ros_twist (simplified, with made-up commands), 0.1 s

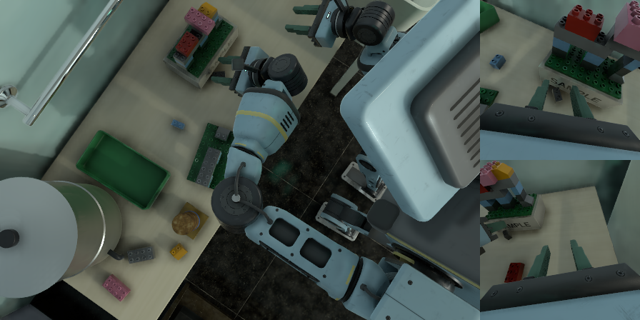R 549 -187 81, 80 15 -58, 18 -98 0, 41. L 634 20 62, 77 20 -61, 25 -97 0, 42. Base. Camera 409 249 1014, 6 -7 -100, -83 -56 -1

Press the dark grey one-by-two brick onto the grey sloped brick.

right_twist: {linear: {x: 0.000, y: 0.000, z: 0.000}, angular: {x: 0.00, y: 0.00, z: 0.00}}
right_gripper: {position: 0.041}
left_twist: {linear: {x: 0.003, y: 0.002, z: -0.103}, angular: {x: 0.00, y: 0.00, z: 0.00}}
left_gripper: {position: 0.042}
cmd_vel: {linear: {x: 0.000, y: 0.000}, angular: {z: 0.00}}
